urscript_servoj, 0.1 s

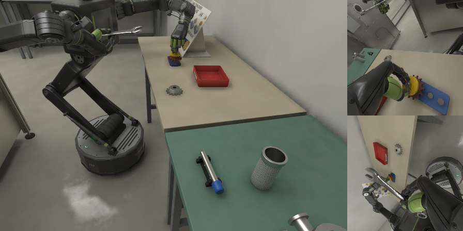R joints 84 99 -68 112 -26 76 -86, 330 -277 1103, -4 99 15, 31 15 -94, 1, tips 15 38 125, 24 54 126, 7 54 125, -10 43 55, -22 42 50. L joints 98 47 -94 94 125 -68 -53, 458 131 933, 0 0 -100, 9 100 0, 12, tips 14 -31 124, 24 -58 126, 6 -57 125, -10 -40 59, -21 -40 54. Torso joints 326. Base. Camera 793 -919 1325, -23 75 -61, 94 33 4
servoj([1.4633, 1.7258, -1.1869, 1.9598, -0.4483, 1.3198, -1.5022]) # right
rq_move(252) # right
set_thumb([0.015, 0.038, 0.125]) # right
set_index([0.024, 0.054, 0.126]) # right
set_middle([0.007, 0.054, 0.125]) # right
set_ring([-0.010, 0.043, 0.055]) # right
set_little([-0.022, 0.042, 0.050]) # right
servoj([1.7174, 0.8176, -1.6336, 1.6469, 2.1754, -1.1898, -0.9232]) # left
rq_move(224) # left
set_thumb([0.014, -0.031, 0.124]) # left
set_index([0.024, -0.058, 0.126]) # left
set_middle([0.006, -0.057, 0.125]) # left
set_ring([-0.010, -0.040, 0.059]) # left
set_little([-0.021, -0.040, 0.054]) # left
set_torso([0.326])
set_base([0.000, 0.000, 0.0000])

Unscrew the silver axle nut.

servoj([1.4619, 1.7272, -1.1896, 1.9597, -0.4482, 1.3181, -1.5073]) # right
rq_move(255) # right
set_thumb([0.016, 0.050, 0.121]) # right
set_index([0.021, 0.043, 0.122]) # right
set_middle([0.006, 0.049, 0.123]) # right
set_ring([-0.010, 0.043, 0.056]) # right
set_little([-0.022, 0.042, 0.051]) # right
servoj([1.8277, 0.9130, -1.7630, 1.8507, 1.9658, -0.9292, -0.4024]) # left
rq_move(255) # left
set_thumb([0.016, -0.042, 0.121]) # left
set_index([0.022, -0.050, 0.123]) # left
set_middle([0.006, -0.050, 0.122]) # left
set_ring([-0.010, -0.041, 0.057]) # left
set_little([-0.021, -0.041, 0.052]) # left
set_torso([0.327])
set_base([0.000, 0.000, 0.0001])
